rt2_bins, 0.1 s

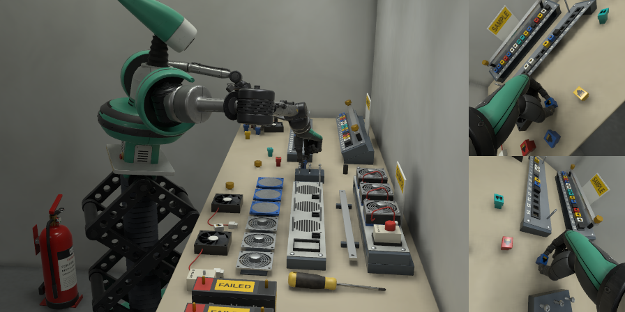R 511 -132 892, 1 0 -100, 76 66 1, 10, tips 15 27 125, 15 62 126, 6 43 74, -10 40 66, -21 39 60. L 505 320 893, 0 0 -100, -76 65 0, 5, tips 15 -33 124, 15 -61 125, 6 -43 72, -10 -40 64, -21 -40 57. Base. Camera -239 -1830 1509, 27 91 -31, 96 -29 -1

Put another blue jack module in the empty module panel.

0 128 128 128 128 128 128 255 128 132 126 128 124 126 128 128 128 128 128 128 129 128 128 128 128 128 128 128 128 255 128 128 128 128 128 128 128 128 127 128 128 127 128 128 127 128 128 128
